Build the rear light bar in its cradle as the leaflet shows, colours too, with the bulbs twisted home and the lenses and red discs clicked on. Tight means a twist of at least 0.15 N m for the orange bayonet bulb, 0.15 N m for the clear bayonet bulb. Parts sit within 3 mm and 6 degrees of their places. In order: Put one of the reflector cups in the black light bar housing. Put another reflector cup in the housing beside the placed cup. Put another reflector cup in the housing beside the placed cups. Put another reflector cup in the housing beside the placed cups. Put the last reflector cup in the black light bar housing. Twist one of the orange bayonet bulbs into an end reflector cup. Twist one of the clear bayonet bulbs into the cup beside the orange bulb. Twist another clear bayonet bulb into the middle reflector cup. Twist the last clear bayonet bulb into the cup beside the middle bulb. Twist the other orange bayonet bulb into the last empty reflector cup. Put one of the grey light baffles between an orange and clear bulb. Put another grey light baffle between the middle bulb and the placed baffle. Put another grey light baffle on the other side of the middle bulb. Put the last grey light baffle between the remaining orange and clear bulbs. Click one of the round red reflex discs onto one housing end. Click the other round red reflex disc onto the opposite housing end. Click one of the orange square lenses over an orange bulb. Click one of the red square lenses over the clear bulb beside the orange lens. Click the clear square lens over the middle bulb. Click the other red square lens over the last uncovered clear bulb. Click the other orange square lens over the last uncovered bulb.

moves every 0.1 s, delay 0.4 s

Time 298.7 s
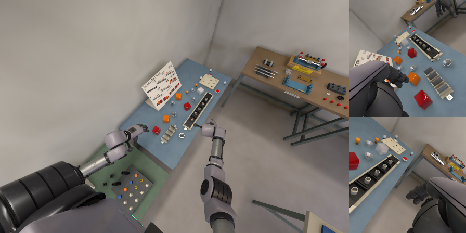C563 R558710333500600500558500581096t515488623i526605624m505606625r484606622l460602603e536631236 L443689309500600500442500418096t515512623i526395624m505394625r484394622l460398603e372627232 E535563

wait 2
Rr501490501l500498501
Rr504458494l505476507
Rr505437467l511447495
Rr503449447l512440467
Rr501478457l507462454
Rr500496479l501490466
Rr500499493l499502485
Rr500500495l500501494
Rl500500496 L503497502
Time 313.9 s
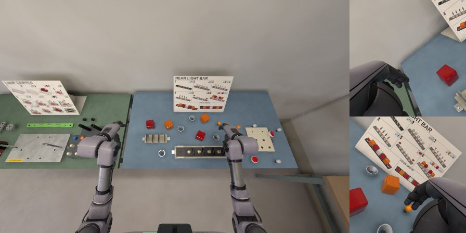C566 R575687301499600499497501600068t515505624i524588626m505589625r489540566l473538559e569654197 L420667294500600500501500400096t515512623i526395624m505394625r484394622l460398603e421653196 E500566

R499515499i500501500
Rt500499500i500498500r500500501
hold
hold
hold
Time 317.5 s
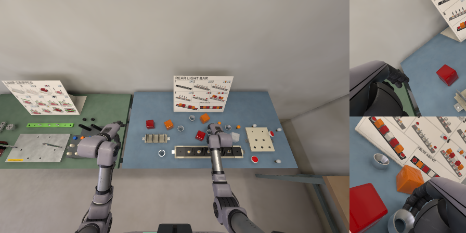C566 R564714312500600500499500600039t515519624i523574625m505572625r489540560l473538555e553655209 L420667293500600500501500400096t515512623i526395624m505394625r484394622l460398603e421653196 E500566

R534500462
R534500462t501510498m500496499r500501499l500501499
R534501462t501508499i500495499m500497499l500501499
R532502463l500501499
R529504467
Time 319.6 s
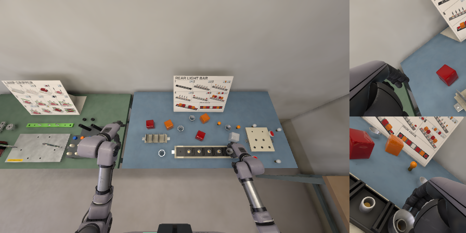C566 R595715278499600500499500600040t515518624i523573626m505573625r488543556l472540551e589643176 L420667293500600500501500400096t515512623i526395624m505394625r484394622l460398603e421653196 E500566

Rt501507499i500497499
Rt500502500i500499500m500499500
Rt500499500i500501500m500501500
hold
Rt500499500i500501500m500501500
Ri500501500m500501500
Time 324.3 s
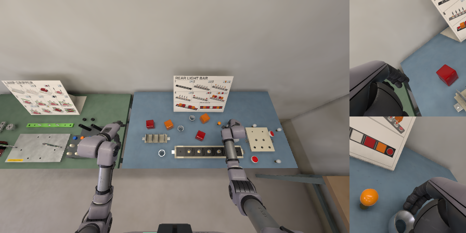C566 R602719324500600501549499587048t515515624i523579626m505578626r489540566l473538560e570651225 L420667293500600500501500400096t515512623i526395624m505394625r484394622l460398603e421653196 E500566

Rt500506499i500498499m500499499r500500499l500500499
Rt501511498i500496499m500497498r500500497l500500497
R500499500t501513498i500494499m500495498
R500491500t501511498r500500497l500500497
R499480498500499500500t501511498i499493499m500493499r500500497l500500498
R495469490500496500500r500500497l500500498
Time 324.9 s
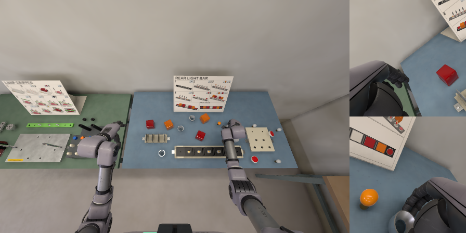C566 R602719324500600500549499587041t515518625i523574626m505574626r489540566l473538560e570651225 L420667293500600500501500400096t515512623i526395624m505394625r484394622l460398603e421653196 E500566

R489463480500493500500r500500497l500500498
R481471467499489501500
R475482457499486501500t501512498r500501497l500501498
R473492451500485500500
R473498451500484501500
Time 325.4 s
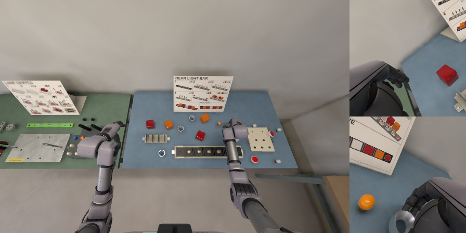C566 R601711322501600501547499588039t515519624i523573625m505573625r489540561l473538555e572652221 L420667294500600500501500400096t515512623i526395624m505394625r484394622l460398603e420653196 E500566

R472501450499483501500r500501498l500501498
R473502451499483501500
R473507453499485501500
R478513461500487501500
R485518475500491501500
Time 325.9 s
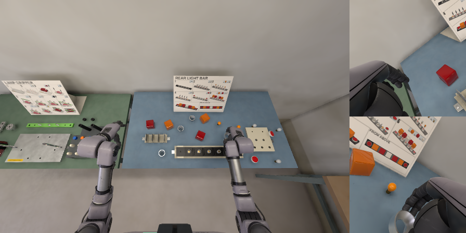C566 R589702300501600501525499597039t515519624i523573625m505573625r488541558l473539553e573653195 L420667293500600500501500400096t515512623i526395624m505394625r484394622l460398603e420652196 E500566

R494519489
R498513497
hold
hold
hold
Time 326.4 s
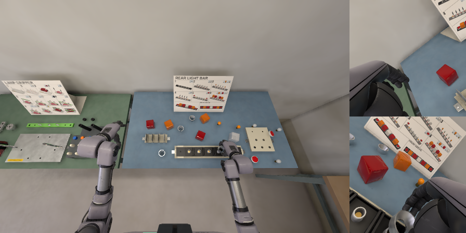C566 R577707279500600500500500600039t515519624i523573625m505573625r488542556l472539551e570649174 L420667293500600500501500400096t515512623i526395624m505394625r484394622l460398603e421652196 E500566

R501504501
R501507500
R501510500
R500510500
R500510500
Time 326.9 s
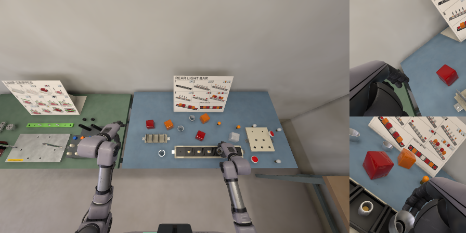C566 R576710278500600500499500600039t515519624i523573625m505573625r488542556l472539551e569649174 L420667293500600500501500400096t515512623i526395624m505394625r484394622l460398603e421653196 E500566

R500510500
R500506500
hold
R500500500
hold
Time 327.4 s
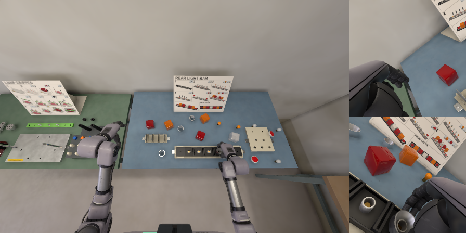C566 R577715278500600500499500600039t515519624i523573625m505573625r488542556l472539551e568649175 L420667293500600500501500400096t515512623i526395624m505394625r484394622l460398603e421653196 E500566

Rt501509499i500496499m500496499r500501500l500501500
Rt500503500i500499500m500499500
Rt500499500i500501500m500501500r500499500l500499500
Rr500499500l500499500
Rt500499500i500501500m500501500
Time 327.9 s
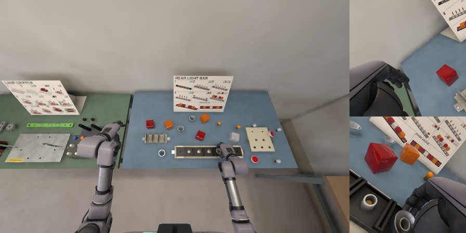C566 R577716278500600500499500600039t515519624i523573625m505573626r488542556l472539551e568649175 L420667293500600500501500400096t515512623i526395624m505394625r484394622l460398603e421653196 E500566

Ri500501500m500501500
Rt500497500i500503500m500503500
Rt500494500i501507500m500507500r500499503l500499502
Ri501507500r500499505l500499505
Rr500500507l500499506
Rr500499506l500499505
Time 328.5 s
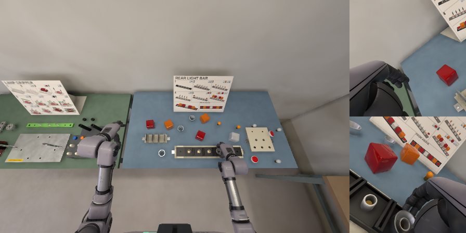C566 R577716278500600500499500600043t515517625i523574626m505575626r488542556l472539551e568649175 L420667293500600500501500400096t515512623i526395624m505394625r484394622l460398603e421653196 E500566

Rr500499505l500500503
R500499500l500500502
R500494500
R500488500
R499481500
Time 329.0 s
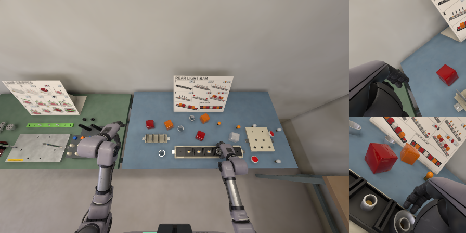C566 R577716278500600500499500600056t515511625i524582626m505582626r489541563l473538557e568649175 L420667293500600500501500400096t515512623i526395624m505394625r484394622l460398603e421653196 E500566

R498476501
R495481504
R494489507
R495495505
hold
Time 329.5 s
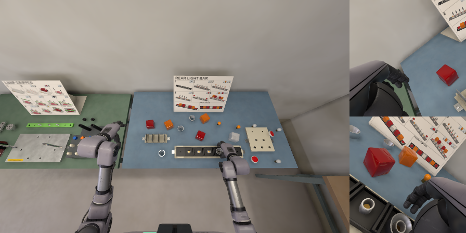C566 R576711278500600500499500600056t514511624i524582626m505582626r489540566l473538559e569649174 L420667293500600500501500400096t515512623i526395624m505394625r484394622l460398603e421653196 E500566

hold
hold
B500501500
B499506503
B497516508
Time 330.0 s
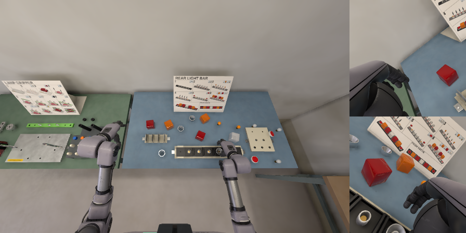C566 R575706280500600500499500600056t514511624i524582626m505582626r489540566l473538559e567649175 L420667293500600500501500400096t515512623i526395624m505394625r484394622l460398603e421653196 E500566

B496528513
B494539518
B492549523
R497501500 B490555527
B489561530
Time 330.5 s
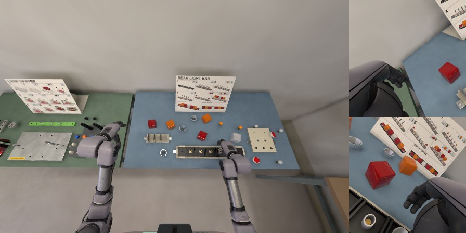C566 R578703282500600500500500600056t514511624i524582626m505582626r489540566l473538559e570647178 L423665297500600500500500400096t515512623i526395624m505394625r484394622l460398603e424650200 E500566

B488564531
B488566532
B488565532
B489562530
B490559528
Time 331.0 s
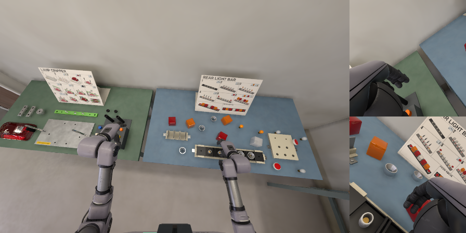C566 R571703283500600500498500600056t514511624i524582626m505582626r489540566l473538559e568646178 L417664295500600500502500400096t515512623i526395624m505394625r484394622l460398603e422649199 E500566

B491552525
B493543521
B495532516
B497521510
B498509505
